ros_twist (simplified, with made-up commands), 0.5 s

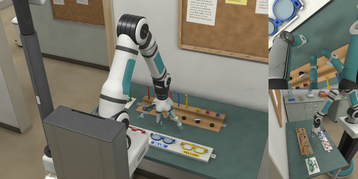R 485 -36 57, 5 0 -100, 100 1 5, 41, tips 0 -28 146, 112 -37 130, 17 23 146, -17 23 146, -112 -37 129. Base. Camera -775 -559 1146, 74 40 -55, 44 -89 -5

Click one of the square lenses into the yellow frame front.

twist: {linear: {x: 0.193, y: 0.006, z: -0.015}, angular: {x: 0.00, y: -0.10, z: -0.05}}
gripper: {position: 0.042}
thumb: {thumb_x: 0.000, thumb_y: 0.000, thumb_z: 0.000}
index: {index_x: 0.000, index_y: 0.000, index_z: 0.000}
middle: {middle_x: 0.000, middle_y: 0.000, middle_z: 0.000}
ring: {ring_x: 0.000, ring_y: 0.000, ring_z: 0.000}
little: {little_x: 0.000, little_y: 0.000, little_z: 0.000}
cmd_vel: {linear: {x: 0.000, y: 0.000}, angular: {z: 0.000}}
